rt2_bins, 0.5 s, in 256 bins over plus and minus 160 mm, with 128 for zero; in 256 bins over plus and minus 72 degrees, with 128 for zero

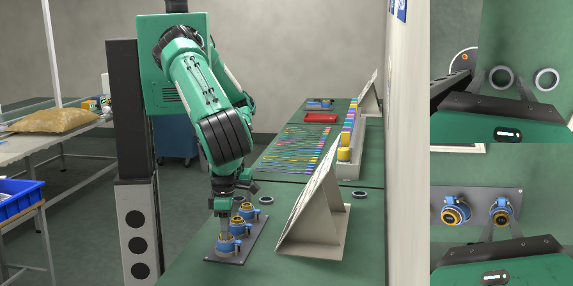R 176 -270 71, -1 1 -100, -11 -99 -1, 34. L 225 130 17, 6 21 -98, 96 -29 0, 71. Base. Camera 195 -1530 684, -3 96 -26, 100 2 -5

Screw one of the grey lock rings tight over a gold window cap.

0 129 127 134 128 128 130 152 128 126 135 128 128 132 152 128 128 128
